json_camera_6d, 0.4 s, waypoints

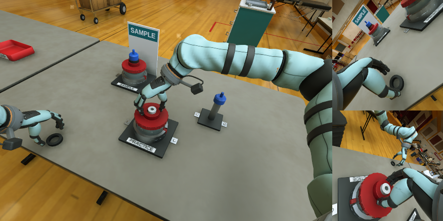R -44 0 486, -9 70 71, -97 11 -23, 42, tips 11 12 104, 18 68 105, 3 66 105. L -346 71 473, -11 70 71, -31 66 -69, 52, tips 13 -7 105, 18 -72 105, 4 -71 105. Base. Head -24 32. Camera 1259, 10 -70 -71
{"right": {"position": [-0.044, 0.000, 0.486], "rotation": [0.233, 0.710, -0.665, -0.968, 0.106, -0.226], "gripper": 0.042, "thumb": [0.011, 0.012, 0.104], "index": [0.018, 0.068, 0.105], "middle": [0.003, 0.066, 0.105]}, "left": {"position": [-0.346, 0.071, 0.473], "rotation": [0.946, 0.292, -0.144, -0.307, 0.656, -0.689], "gripper": 0.052, "thumb": [0.013, -0.007, 0.105], "index": [0.018, -0.072, 0.105], "middle": [0.004, -0.071, 0.105]}, "base": [0.000, 0.000, 0.000], "head": [-0.417, 0.559]}

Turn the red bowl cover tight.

{"right": {"position": [-0.044, 0.001, 0.486], "rotation": [-0.550, 0.555, -0.625, -0.830, -0.449, 0.332], "gripper": 0.028, "thumb": [0.016, 0.024, 0.103], "index": [0.018, 0.058, 0.104], "middle": [0.004, 0.062, 0.104]}, "left": {"position": [-0.347, 0.071, 0.473], "rotation": [0.946, 0.291, -0.144, -0.307, 0.657, -0.688], "gripper": 0.052, "thumb": [0.013, -0.007, 0.105], "index": [0.018, -0.072, 0.105], "middle": [0.004, -0.072, 0.105]}, "base": [0.000, 0.000, 0.000], "head": [-0.416, 0.558]}
